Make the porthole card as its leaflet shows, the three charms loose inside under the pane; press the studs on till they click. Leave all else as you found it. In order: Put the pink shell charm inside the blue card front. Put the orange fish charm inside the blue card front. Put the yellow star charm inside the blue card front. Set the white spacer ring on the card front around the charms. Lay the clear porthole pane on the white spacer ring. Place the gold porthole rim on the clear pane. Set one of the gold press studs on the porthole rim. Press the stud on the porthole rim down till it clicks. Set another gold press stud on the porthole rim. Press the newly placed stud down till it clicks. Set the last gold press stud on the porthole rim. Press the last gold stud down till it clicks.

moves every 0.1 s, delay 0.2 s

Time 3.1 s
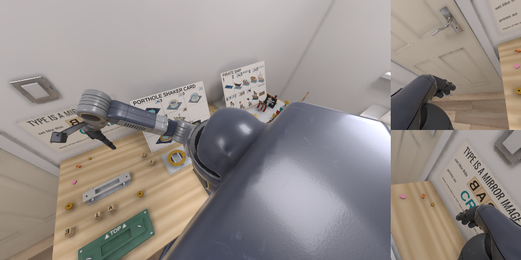C549 R407608328500600500411500547096t515488623i521606624m504606625r487607622l472604602e489604338 L365595242500600500588500453096t515512623i521394624m504394625r487393622l472396602e399588166 E438548

L501494499
hold
R501499500 L501499500
hold
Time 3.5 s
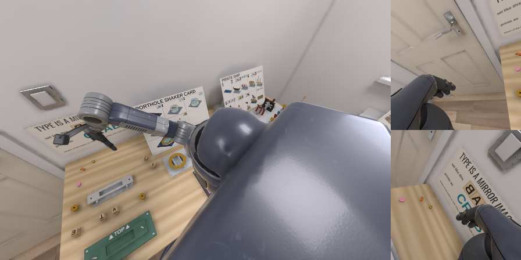C549 R407610328500600500412500547096t515488623i521606624m504606625r487607622l472604602e489606338 L364597242500600500588500453096t515512623i521394624m504394625r487393622l472396602e400590166 E438548

hold
hold
B500499493
B499498481
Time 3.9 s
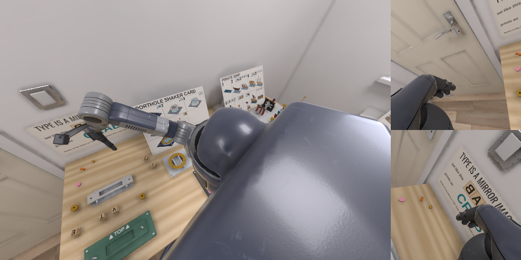C549 R407610328500600500412500547096t515488623i521606624m504606625r487607622l472604602e489605338 L365597242500600500588500453096t515512623i521394624m504394625r487393622l472396602e400590166 E438548

B498497467
B498496455
B497495444
B496494436
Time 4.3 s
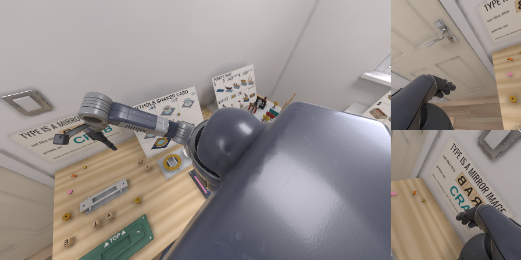C549 R407610329500600500412500547096t515488623i521606624m504606625r487607622l472604602e488605338 L365597242500600500588500453096t515512623i521394624m504394625r487393622l472396602e401590164 E438548

B496493431
B496493429
B496493430
B497494434
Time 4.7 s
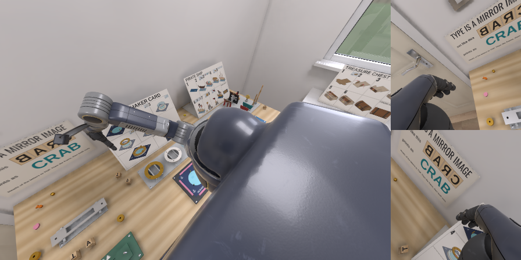C549 R407610328500600500412500547096t515488623i521606624m504606625r487607622l472604602e486605337 L365597242500600500588500453096t515512623i521394624m504394625r487393622l472396602e401590162 E438548

B497495440
B497495450
B498496462
B499498476
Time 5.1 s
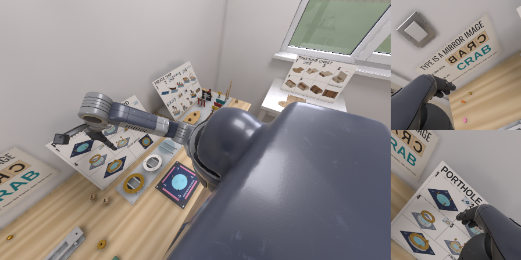C549 R407610328500600500412500547096t515488623i521606624m504606625r487607622l472604602e487605337 L365597242500600500588500453096t515512623i521394624m504394625r487393622l472396602e401590163 E438548

B499499489
hold
hold
hold
